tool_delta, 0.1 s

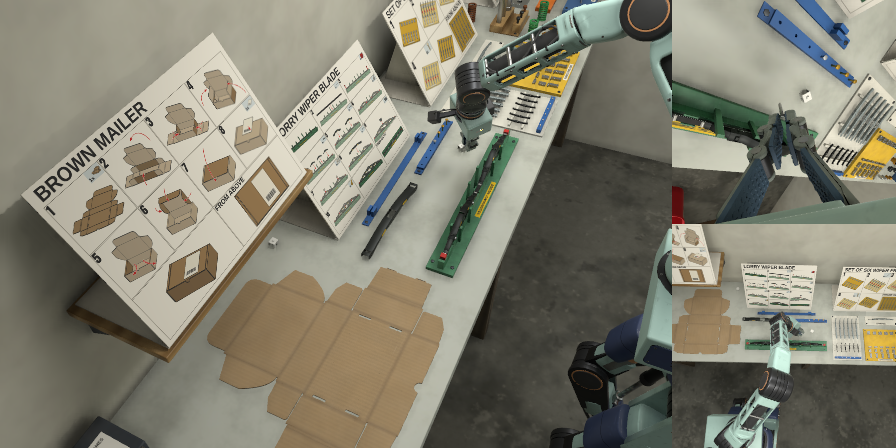R 262 976 1163, 12 90 42, -34 -36 87, 7. Base. Camera 1926, -5 73 68, 100 7 0

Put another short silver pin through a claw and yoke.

R482479488508518527493 B500500500
